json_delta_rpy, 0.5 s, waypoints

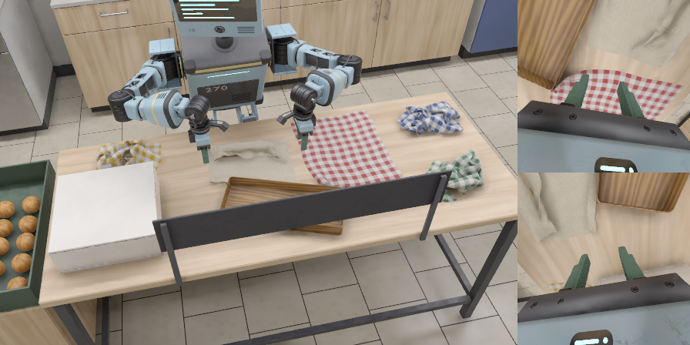R 531 -146 179, 0 1 -100, 100 -1 0, 50. L 540 212 178, 0 0 -100, -100 1 0, 50. Base. Camera 1833 -159 1386, -69 11 -71, 19 98 -3

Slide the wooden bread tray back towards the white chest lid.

{"right": {"position": {"x": -0.7, "y": -0.1, "z": 0.2}}, "left": {"position": {"x": 50.2, "y": -53.5, "z": -57.6}, "rotation": {"roll": 0.0, "pitch": -0.1, "yaw": -14.2}, "grip": 0.44}, "base": {"forward": 0.5, "left": 0.0, "turn_left": 0.0}}
